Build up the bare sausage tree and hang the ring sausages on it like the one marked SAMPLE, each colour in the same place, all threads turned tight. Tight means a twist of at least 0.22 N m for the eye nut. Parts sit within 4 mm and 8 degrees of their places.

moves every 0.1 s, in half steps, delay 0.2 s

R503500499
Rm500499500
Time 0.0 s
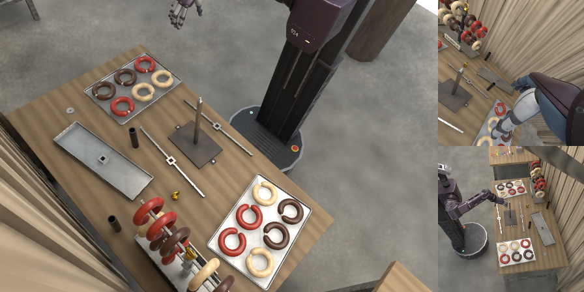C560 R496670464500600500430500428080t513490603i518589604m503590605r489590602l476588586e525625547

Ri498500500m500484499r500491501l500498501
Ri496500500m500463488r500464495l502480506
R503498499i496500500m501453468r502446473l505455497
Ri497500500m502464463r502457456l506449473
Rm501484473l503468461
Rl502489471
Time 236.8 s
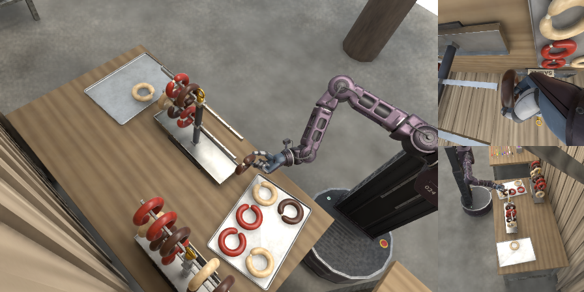C560 R559744380409460510461574445010t513524604i513554605m506538553r491536547l482535543e634702432

R486498511496502495500
R472498524494502495500
R460498538
R451498547
R448498552
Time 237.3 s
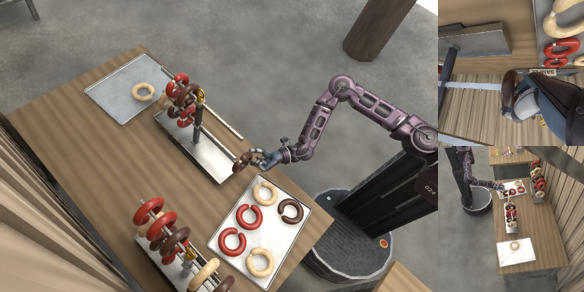C560 R555744383408463512463574444010t514524604i513554605m506538553r491536547l482535543e635702432

R448498552
R448498554
R448498554
R448498554
R448498552
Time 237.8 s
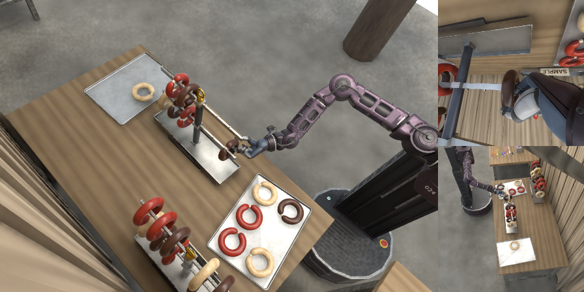C560 R542744396408463513463574444009t514524604i513554605m506538553r491536547l482535543e635701433

R448498552
R449498550t501518494
R454500546
R465508534
R476516521
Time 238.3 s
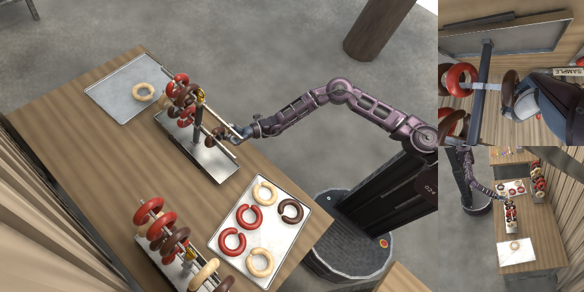C560 R530744409408463512463574444009t513524604i513554605m506538553r491536547l482535543e633703430

R487524507
R496522498
R502518496
R502510496t501509498i502491498
Rt501500500i500499500
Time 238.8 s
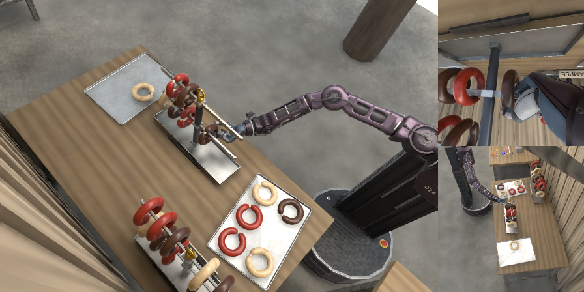C560 R525749413408463513463574444009t513524604i513554605m506538553r491536547l482535543e629707425

Rt500498500i500502500
Rt500496500i499504500
Rt500494500i500507500m500499502r500500501l500500501
Rt500494500i500507500m500500505r500497503l501497503
Ri500504500r500498505l500499504
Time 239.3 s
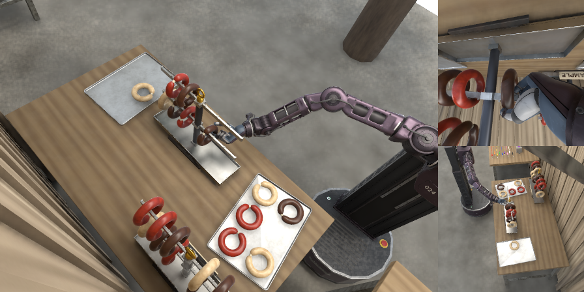C560 R525750412408463513463574444015t513520604i513558605m506538553r491536547l482535543e628708424

Rm499500505r500499503l501498503
Rm499500504r500500502l500500504
Rm500499504r500500502
hold
Rr500500502l500500502
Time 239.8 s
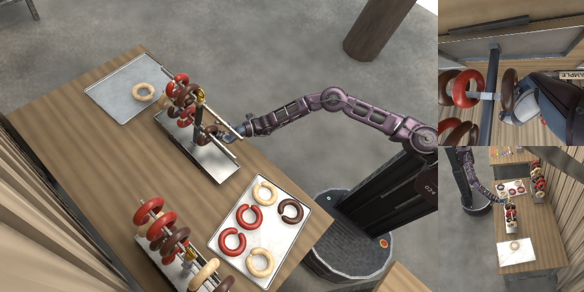C560 R525750412408463513463574444022t513515604i513563605m505537560r492534552l482533548e628708424

Rm500500501r500500502
hold
R505498496r500500502
R508498493r500500501l501500500
R517498484
R529498479
R548498482
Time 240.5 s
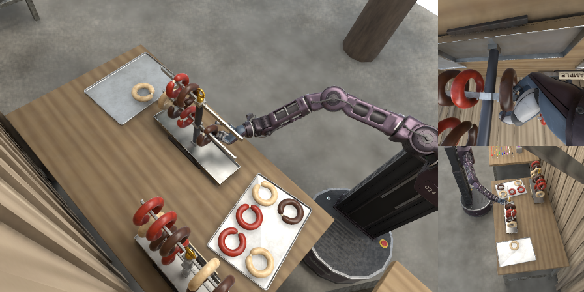C560 R526750412408463513463574444022t513515604i513563605m505536562r492533555l482533550e629708424

R564498490501500498500
R577496499499500497500
R583494505496502494500t500499500i500501500
R578494502489502481500
R569492493485504468500
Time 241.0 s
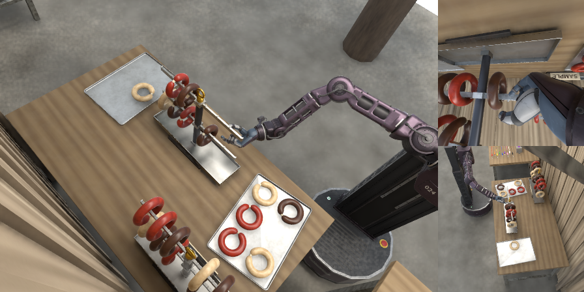C560 R539750409407465513464574443022t513515604i513563605m505536562r492533555l482533550e634703431

R553488480482504461500
R543486468480506460500
R533486458481504463500
R528488454482504466500
R525488448483504467500
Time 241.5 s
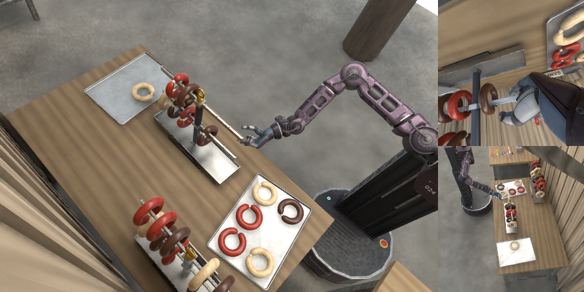C560 R552749406402492520481573435023t512514604i513564605m505536563r492533555l482533550e643693440

R523488442482506468500
R522490435481506468500
R521492432481506468500
R521492423480504465500
R520494413478504464500e473506475
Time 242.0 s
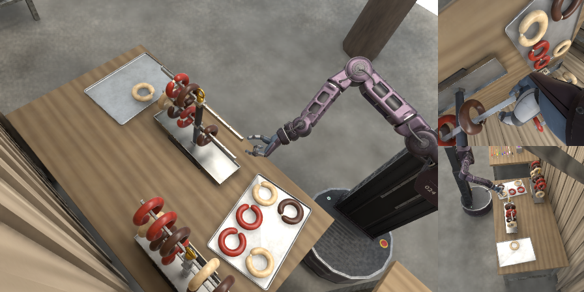C560 R558747393405521523497566425023t512514604i513564605m505536563r492533555l482533550e642686437

R521498398476506463500
R520502387474506459500
R521510376470506458500
R519514366467506456500
R519522362467506456500
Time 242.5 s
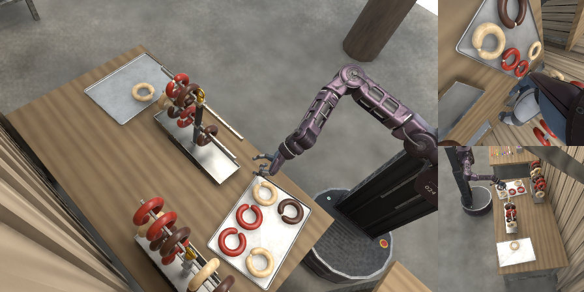C560 R563748371417552520511550414023t512514604i513564605m505536563r492533555l482533550e635690431

R516528364467504456500
R514536363465504455500e466600399
R513542365464502457500
R511550369462502456500
R510556375463500458500
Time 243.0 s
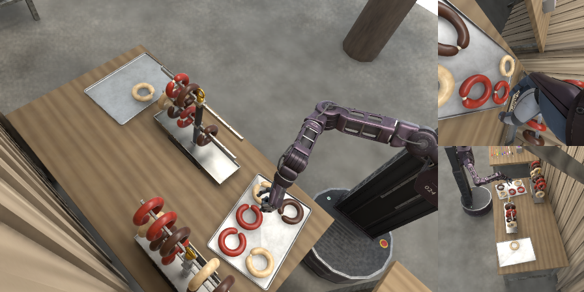C560 R567755338443582504519518404023t512514604i513564605m505536563r492533555l482533550e625719414

R508560387466498469500
R507558403473496482500
R506544436481496493500
R505526464
hold
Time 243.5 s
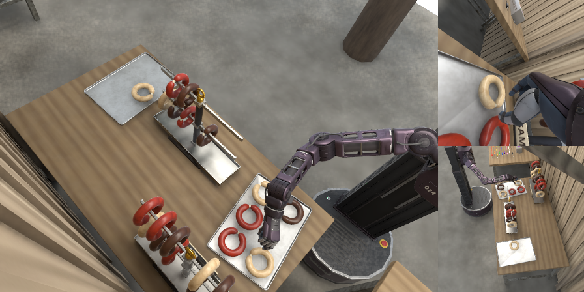C560 R569769310467592480522486403023t512514604i513564605m505536563r492533555l482533550e623734390

R503502499
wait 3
R503498499
R503500499
R500506500499498502500
R499516502
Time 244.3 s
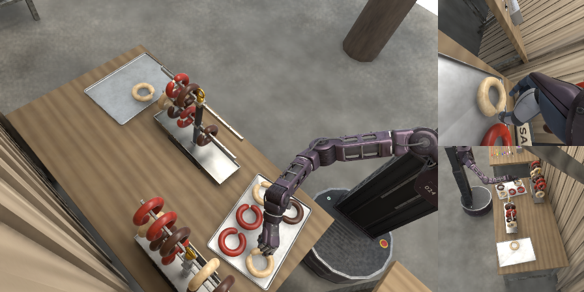C560 R570772308467592477522484404023t512514604i513564605m505536563r492533555l482533550e624736386

R499534502
R502548501
R502556501
R503552499
R503540499
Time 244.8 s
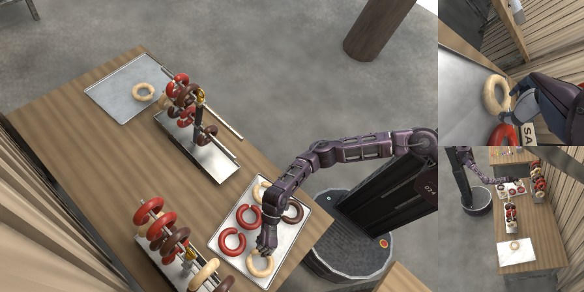C560 R569776308467591476523484404023t512514604i513564605m505536563r492533555l482533550e625738384

R503524499
R502510501
hold
hold
Rt500504501i500495500
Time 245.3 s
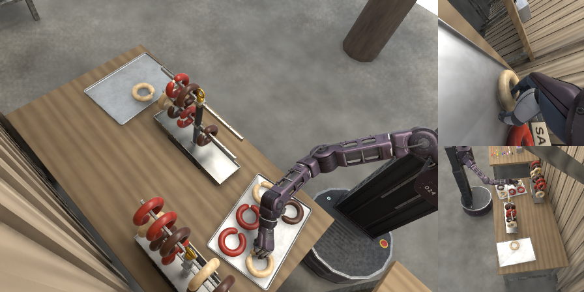C560 R569786308467591476523484404023t512514604i513564605m505536563r492533555l482533550e626741382

hold
Rt500505500i500495500
Rt501505500i500495500
R501500498499500502500t501505500i500495500
Rt500504500i500499500
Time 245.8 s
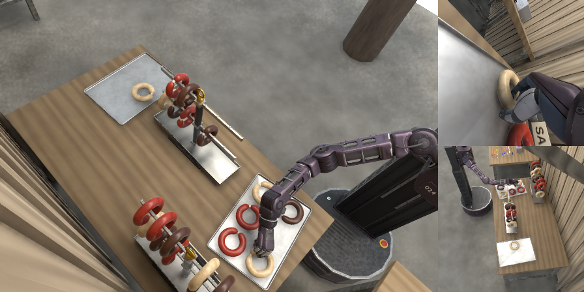C560 R569786308467591477523484404017t512518605i513560605m505536563r492533555l482533550e626741382

Rt500502500
Rt501507498i501492498m500500499r500500499l500500499
Rt501513496i502484495m500500497r500500498l500500498
Rt502518494i503479493r500500497
Rt501512497i502486496m500500497l501500498
Rt501507498i502492498m500500497r500500498l501500498
Ri501492498r500500498
Rm500500497r500500498l500500498
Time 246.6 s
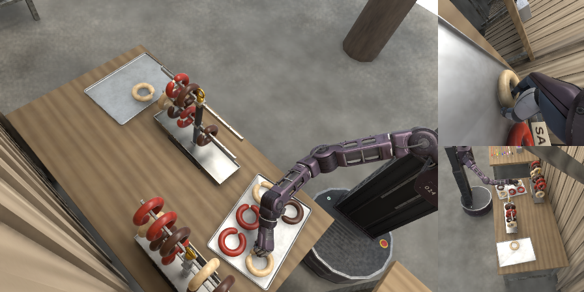C560 R569786308466591476523484404010t512523604i513555605m506536559r492533553l482533548e626742382

Rr500500498l500500498
hold
Rm500500498r500501498l500500498
R502496501
hold
Rm500501499r500501499l500501499
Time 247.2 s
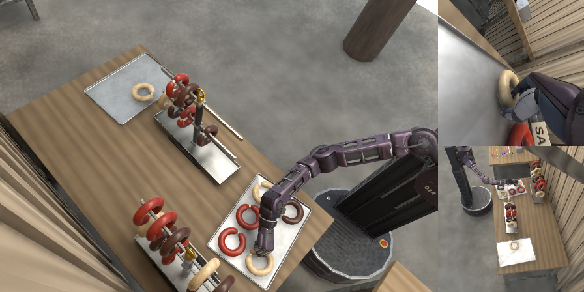C560 R569786308466591476523484404011t513522604i513555605m506537554r492534549l482533544e626742382

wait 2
R504494502
R504486502m500500499r499501499l500501499
R504466502
R502446501501502503500
R501432503503506515500
R500430509508510529500t501510498i502490498
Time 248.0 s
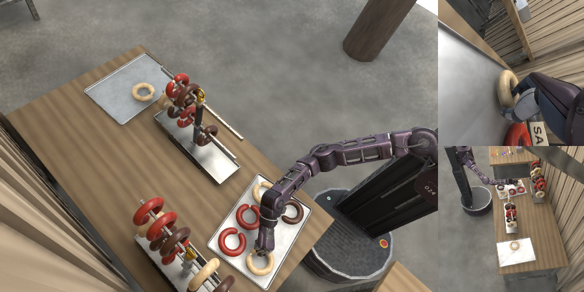C560 R569784308466591477523484404011t513522604i513555605m506537553r491536547l482535543e626741383

R496434521510514541500t501512497i502488497
R492442534513518549500t501514497i502486496
R487450547513520554500t502515496i502484495
R484456562515522555500t503517495i503483494
R480460578517522554500t503518494i503482493
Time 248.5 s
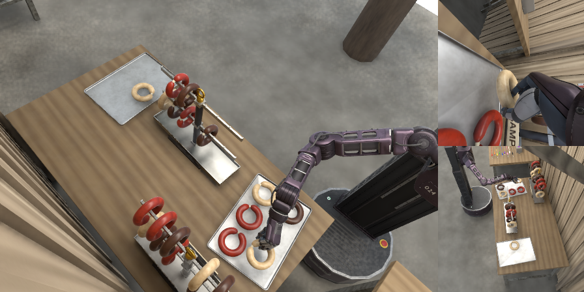C560 R567769312444581487517496402011t512523604i513555605m506537553r491536547l481535543e625736394

R482464592519524555500
R486468605519524555500
R492470615521524556500
R496470626523526557500
R499472628525526556500
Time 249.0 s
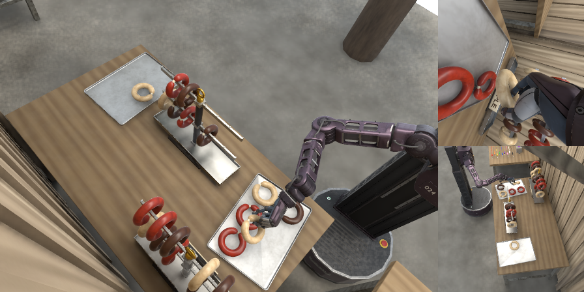C560 R562759332414550509497513401010t512523604i514554605m506537553r491536547l481535542e629734410

R502476627525526556500
R504480623528526555500
R501484615530526556500
R497486602530526556500t505518494i502484494
R490492585529526553500
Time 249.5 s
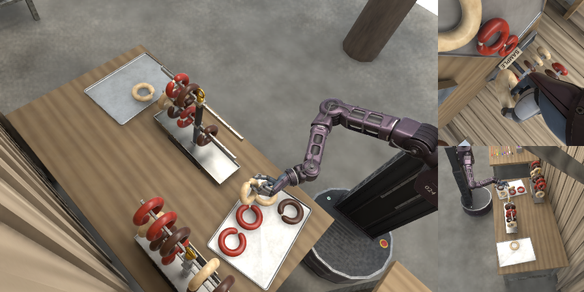C560 R562752362405504532469524408010t512523604i514554605m506537553r491536547l481535542e638729427

R489498566525524547500
R491500540519516532500
R495500518511510519500
R498498504504504509500
hold
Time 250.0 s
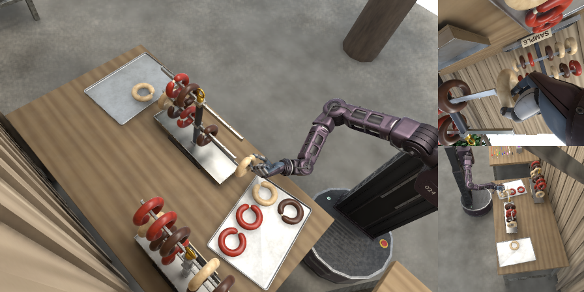C560 R560749381419461545444526421010t514523604i514554605m506537553r491536547l481535542e645735430

hold
hold
R496500507
R488500514500498500500
R473500531
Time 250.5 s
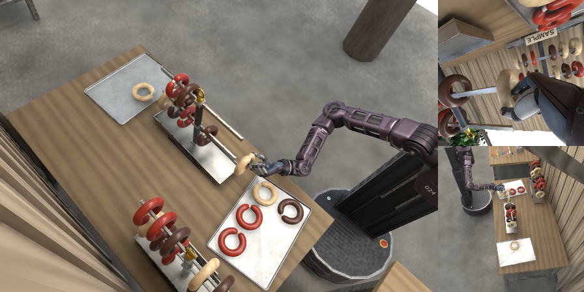C560 R560749382422457545442525423010t514523604i514554605m506537553r491536547l481535542e645737429

R457500543
R448500554
R444498557
R443498558
R444498557
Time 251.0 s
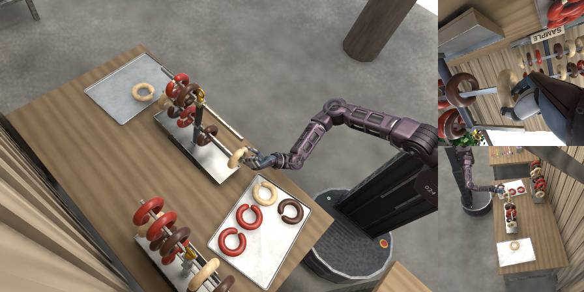C560 R552749389421457544443525422010t514523604i514554605m506537553r491536547l481535542e644734431

R449500550
R458506542
R471516526
R484524510
R494522499
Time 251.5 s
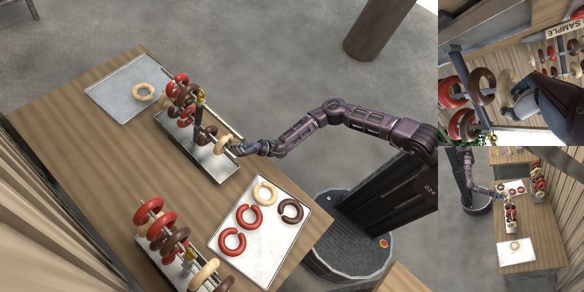C560 R539750402421457544443525422010t514523604i514554605m506537553r491536547l481535542e641732429

R498516495t502514496i501488496
R500508496t500505499i500496499
Rt500499500i500501500
Rt500497500i500503500
Rt500495500i500505500
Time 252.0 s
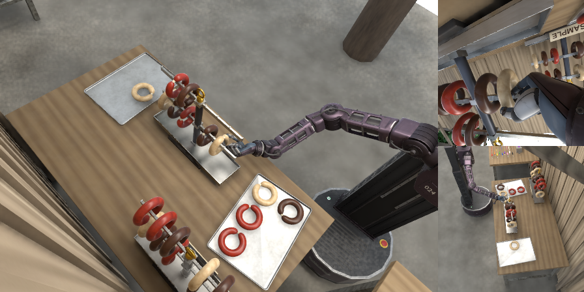C560 R537754403421457544443525422010t514523604i514554605m506537553r491536547l481535542e641736425

Rt500493500i500507500m500499504r500500503l500499503
Rt499495500i499506500m500498506r500499503
Ri499503500m500499507r500498506l501498505
Rm500500505l501499502
Rm499501504r500500503
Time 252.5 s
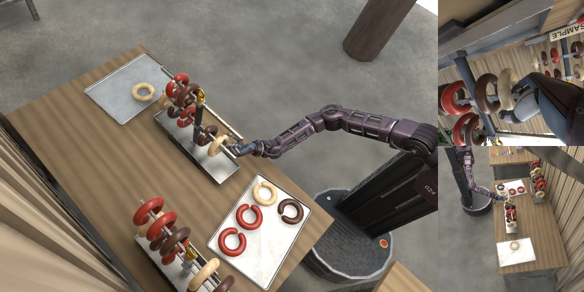C560 R537754403421457544443525422021t513516604i513562605m506536556r491535549l481534545e641736425

Rr500500502l500500501
hold
Rr500500502
Rl500500501
Rl501500501
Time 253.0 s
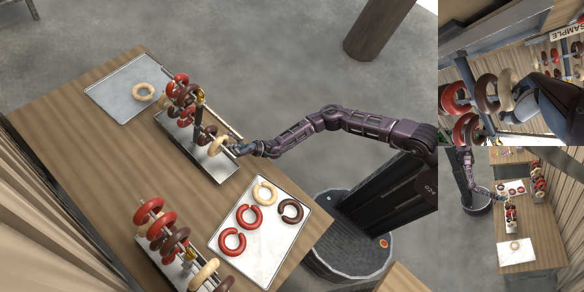C560 R537754403421457544443525422022t513515604i513563605m505536562r491534554l482533548e641736425

R504498497l501500501
R512498490l501500501
R521498481l500500501
R536500478
R549498483
R566498494
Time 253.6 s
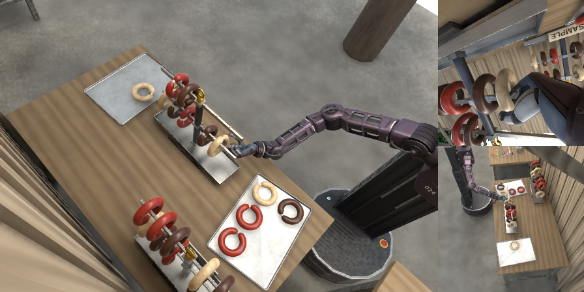C560 R538754402421458544443525422022t513515604i513563605m505537562r491534556l482533549e641736426

R577498504497500501500e528470546
R585500505489502499500t500499500i500502500e533474544
R589500503475506496500
R591506493462510492500
R591512480450510488500
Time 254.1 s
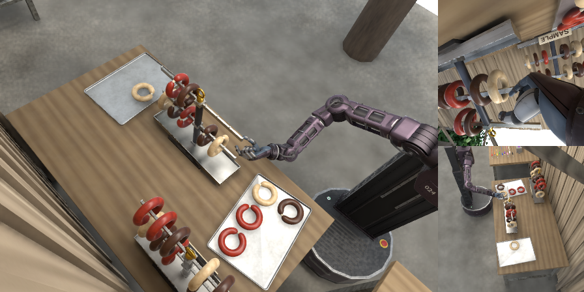C560 R553754401421459546443523421022t513515604i513563605m505537562r491534556l482533550e647732435

R589518463443510484500
R584522446441510483500e544556489
R573526427442508481500e542576467
R557526410443506480500e539594441
R536524395443504475500e533608414
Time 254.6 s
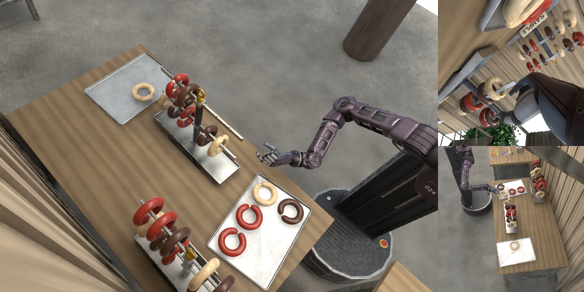C560 R575759396422490562438498422024t513514604i513565605m505537562r491534556l482533550e659739438

R514520381444504473500e510598393
R493516373448502471500e494586371
R477514369448500469500e475562366
R467512377449500467500
R461510388449500465500
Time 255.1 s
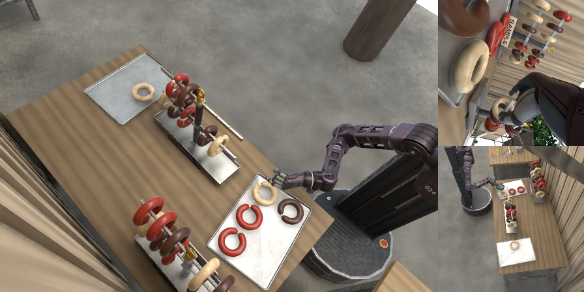C560 R582766371428535560431477431024t513514604i513565605m505537562r491534556l482533550e665762417

R463512411451500464500
R470512435456500464500
R482512461465502471500
R492508480480500483500
R498504495491500491500
